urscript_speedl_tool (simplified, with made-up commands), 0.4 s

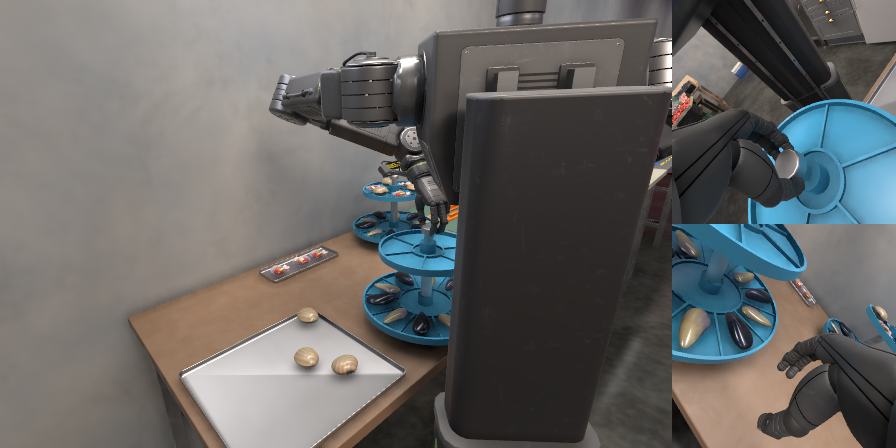R 406 433 889, 0 100 0, -87 0 50, 49, tips 13 9 104, 20 70 105, 5 70 105, -8 34 55, -18 33 50. L 200 322 798, 2 100 -2, -40 2 92, 25, tips 13 -21 104, 20 -59 105, 4 -58 104, -9 -33 53, -17 -33 48. Base. Camera 566, -2 35 94, 100 5 0

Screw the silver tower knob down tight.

right: speedl(in_tool([0.000, -0.001, 0.000, 0.00, 0.00, 0.00]), a=5)
right: rq_move(100)
right: set_thumb([0.000, 0.000, 0.000])
right: set_index([0.000, 0.000, 0.000])
right: set_middle([0.000, 0.000, 0.000])
right: set_ring([0.000, 0.000, 0.000])
right: set_little([0.000, 0.000, 0.000])
left: speedl(in_tool([0.000, -0.002, -0.001, -0.01, 0.00, 1.85]), a=5)
left: rq_move(221)
left: set_thumb([-0.006, 0.037, 0.022])
left: set_index([0.003, -0.018, 0.009])
left: set_middle([0.002, -0.019, 0.011])
left: set_ring([0.001, 0.000, -0.006])
left: set_little([0.000, 0.000, -0.007])
set_base([0.000, 0.000, 0.000])
